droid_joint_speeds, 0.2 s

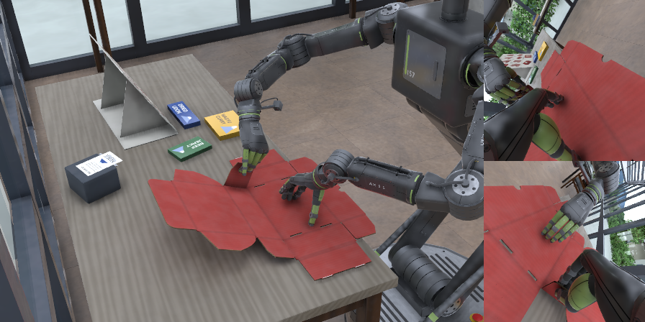R joints 66 38 -72 83 91 -54 -68, 563 -118 72, 38 0 -92, -8 100 -3, 0, tips 15 28 123, 20 40 122, 4 40 121, -12 47 122, -28 88 110. L joints 54 36 -72 98 71 -48 -43, 478 40 13, 31 -3 -95, 1 100 -3, 96, tips 11 14 121, 22 -108 123, 5 -107 125, -13 -107 122, -28 -104 102. Torso joints 389. Base. Camera 1036 1166 975, -28 -80 -54, -93 37 -7

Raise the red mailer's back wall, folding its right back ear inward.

[-0.13, 0.17, -0.07, 0.46, -0.33, 0.23, 0.25, 1.00, 0.000, 0.000, 0.000, 0.000, 0.000, 0.000, 0.000, 0.000, 0.000, 0.000, 0.000, 0.000, 0.000, 0.000, 0.000, 0.00, 0.00, 0.00, 0.00, 0.00, 0.00, 0.00, 0.04, 0.000, 0.000, 0.000, 0.000, 0.000, 0.000, -0.010, 0.004, -0.005, 0.000, 0.000, 0.000, 0.000, 0.000, 0.000, 0.000, 0.000, 0.000, 0.00]
